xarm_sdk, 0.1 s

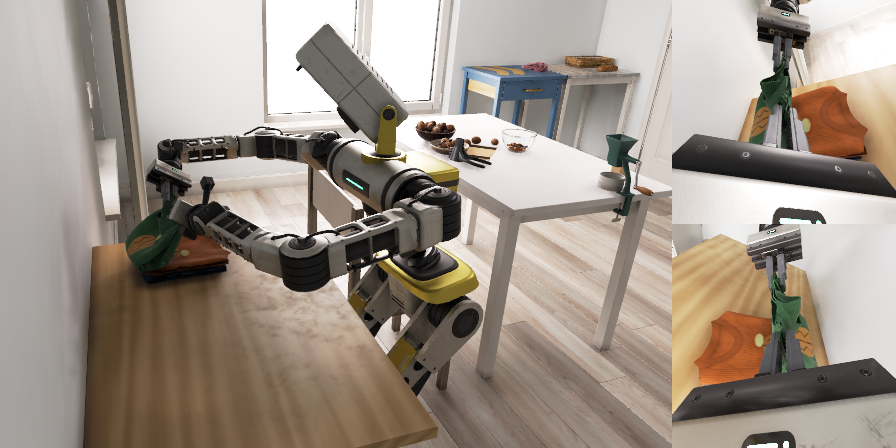R 451 -366 150, 23 91 -35, 84 -1 54, 8. L 451 -234 151, 9 -93 -36, -82 13 -55, 8. Base. Camera 728 1042 710, -44 -80 -41, -88 47 3
right.set_servo_cartesian([451.5, -365.9, 149.5, 123.2, -49.7, 139.0])
right.set_gripper_position(59)
left.set_servo_cartesian([451.3, -234.4, 151.4, -122.9, -48.8, -148.3])
left.set_gripper_position(62)
base.move(0.0, 0.0, 0.0)

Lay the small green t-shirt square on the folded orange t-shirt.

right.set_servo_cartesian([438.5, -366.6, 139.3, 121.6, -46.4, 142.2])
right.set_gripper_position(58)
left.set_servo_cartesian([438.6, -233.6, 141.1, -119.9, -43.4, -153.5])
left.set_gripper_position(55)
base.move(0.2, 0.0, 0.0)
